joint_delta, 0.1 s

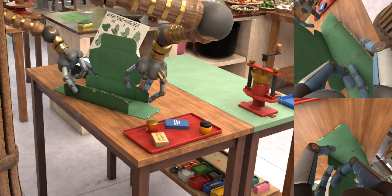R joints 45 77 -112 106 85 -55 -52, 593 -76 77, -6 37 -93, -36 86 36, 85, tips 0 -45 179, -26 0 113, 0 60 179, -60 0 179. L joints 79 69 -121 107 105 -38 21, 548 216 51, 15 -72 -68, -98 -19 -2, 148, tips 0 86 183, -26 0 114, 2 -82 182, -43 1 177. Torso joints 415. Base. Camera -630 -1225 724, 69 63 -37, 68 -73 4

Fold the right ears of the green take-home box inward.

R513510498477532504329501t500500500i500500501m500500500r500500500 L505484505486515489468485t500498500i500500501m497509501r487493503 T498
